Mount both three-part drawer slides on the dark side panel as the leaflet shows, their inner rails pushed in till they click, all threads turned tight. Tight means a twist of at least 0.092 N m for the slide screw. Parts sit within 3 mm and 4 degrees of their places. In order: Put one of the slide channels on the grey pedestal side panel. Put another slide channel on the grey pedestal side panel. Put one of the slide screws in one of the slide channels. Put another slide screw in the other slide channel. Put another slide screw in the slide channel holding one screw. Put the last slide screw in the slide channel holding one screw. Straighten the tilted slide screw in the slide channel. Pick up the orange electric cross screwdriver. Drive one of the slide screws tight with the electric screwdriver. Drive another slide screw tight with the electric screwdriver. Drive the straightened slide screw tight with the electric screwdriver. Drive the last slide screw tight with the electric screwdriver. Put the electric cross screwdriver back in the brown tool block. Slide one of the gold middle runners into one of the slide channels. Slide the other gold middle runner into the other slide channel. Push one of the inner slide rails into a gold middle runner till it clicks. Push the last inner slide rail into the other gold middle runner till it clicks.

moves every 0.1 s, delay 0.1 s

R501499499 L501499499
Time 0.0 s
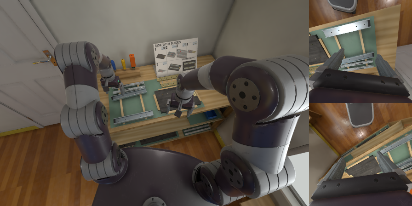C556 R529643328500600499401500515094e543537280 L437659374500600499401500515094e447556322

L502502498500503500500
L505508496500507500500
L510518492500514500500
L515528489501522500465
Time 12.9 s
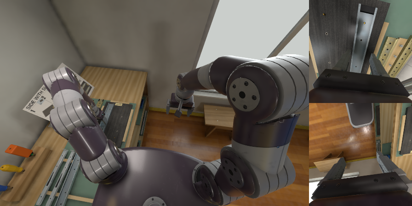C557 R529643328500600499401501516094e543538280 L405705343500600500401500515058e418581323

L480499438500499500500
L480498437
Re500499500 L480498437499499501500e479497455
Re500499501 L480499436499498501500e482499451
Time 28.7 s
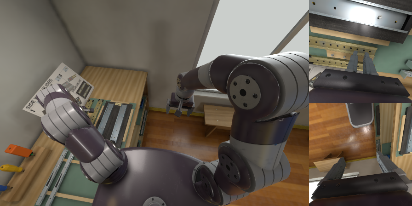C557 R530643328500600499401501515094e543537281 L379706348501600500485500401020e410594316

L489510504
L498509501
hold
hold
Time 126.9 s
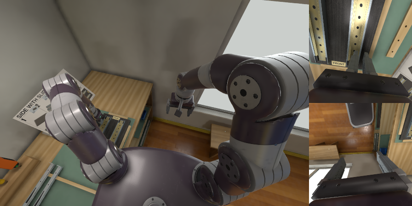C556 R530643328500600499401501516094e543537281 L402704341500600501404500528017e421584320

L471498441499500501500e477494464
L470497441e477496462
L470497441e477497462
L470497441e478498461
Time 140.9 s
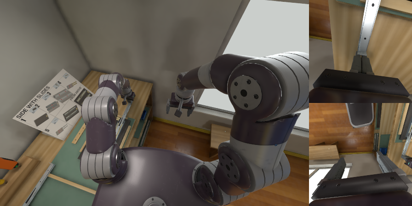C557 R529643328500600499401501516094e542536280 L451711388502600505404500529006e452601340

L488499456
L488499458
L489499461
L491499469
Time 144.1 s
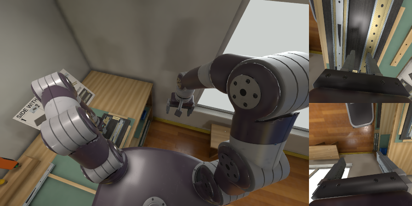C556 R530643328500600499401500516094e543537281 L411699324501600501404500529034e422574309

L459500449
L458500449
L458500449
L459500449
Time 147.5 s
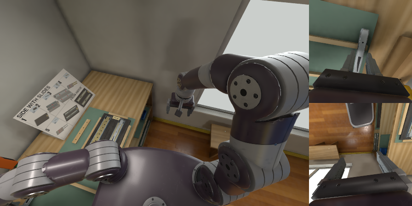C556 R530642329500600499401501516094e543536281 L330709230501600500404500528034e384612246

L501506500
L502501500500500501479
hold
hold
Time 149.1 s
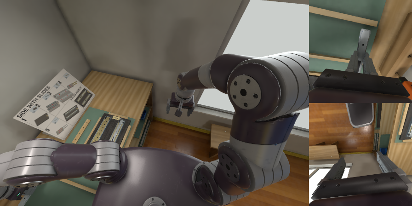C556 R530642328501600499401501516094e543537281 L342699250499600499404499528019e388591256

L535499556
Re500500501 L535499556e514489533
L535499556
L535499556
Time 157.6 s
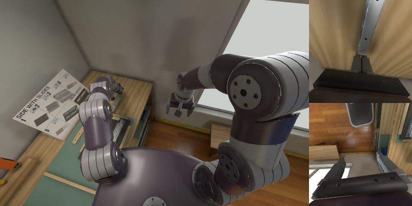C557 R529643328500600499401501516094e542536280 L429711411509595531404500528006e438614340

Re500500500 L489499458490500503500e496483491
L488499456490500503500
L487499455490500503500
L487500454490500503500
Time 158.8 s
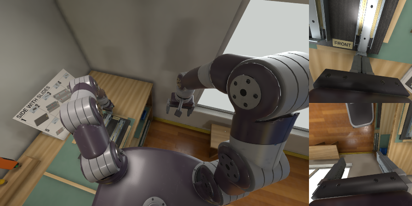C557 R530643328500600499401501516094e543536281 L416711366500600500404500529006e431596330

L497498489
L498499489
L499499490
L499500489
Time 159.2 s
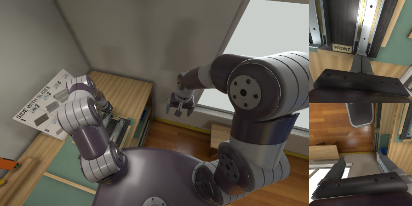C557 R529643328500600499401501516094e542536280 L414711362500600501404500529006e429594328

hold
hold
L501499495
L502499500
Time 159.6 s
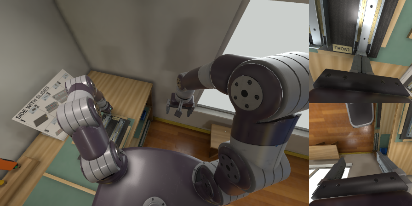C557 R529643327500600499401500516094e542536279 L414711361500600501404500529006e429593327

L503496506
L504490511
L504480510
L504471505
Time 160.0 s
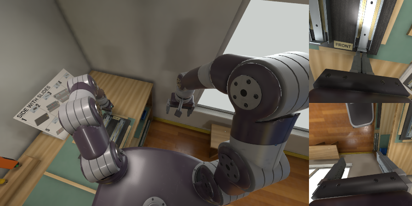C556 R530643328501600499401501516094e543536281 L416708366500600500404500529006e431593330

L508467500
L515465498500500500540
L524463496500500500540
L530462495500500500540
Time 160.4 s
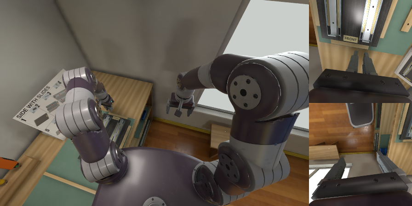C556 R530643328501600499401501516094e543536281 L420694366500600501404499529033e434582327

L530465495500500499540
L526471495499500499540
L518480496499500499515
L511488498
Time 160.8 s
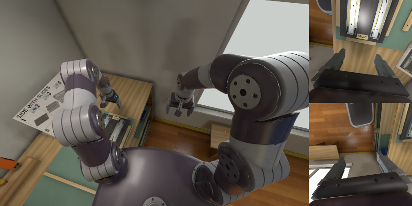C556 R529643328500600499401501516094e542537281 L431680364499600501404499529094e442570321

L506494498
L502497499
L501499499500500500500
hold
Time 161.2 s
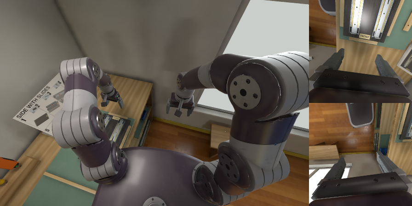C556 R529643328500600499401501516094e543537281 L433678364500600500404500529094e444567320

hold
hold
hold
hold
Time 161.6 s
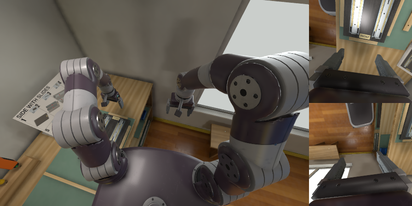C556 R529643328500600499401501516094e543536281 L433678364500600500404500529094e444567320

hold
hold
hold
hold
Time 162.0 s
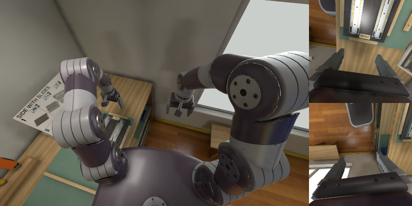C556 R529643328500600499401501516094e543536281 L433678364500600500404500529094e444567320

done
